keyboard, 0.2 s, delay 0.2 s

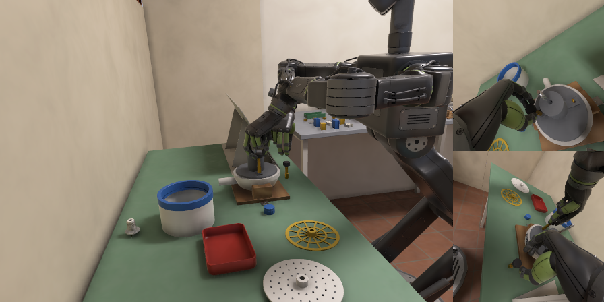R 190 347 1039, 0 100 0, -47 0 -88, 32, tips 15 23 124, 24 70 125, 6 71 125, -10 40 66, -22 39 60. L 79 311 913, -1 100 6, 97 -1 26, 17, tips 16 -30 124, 24 -61 125, 6 -62 124, -10 -43 56, -22 -42 51. Base. Camera 457, -2 31 95, 100 7 0

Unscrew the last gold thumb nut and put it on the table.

L> s1 i4 q20 l3 x14 thumb 0 -1 -1
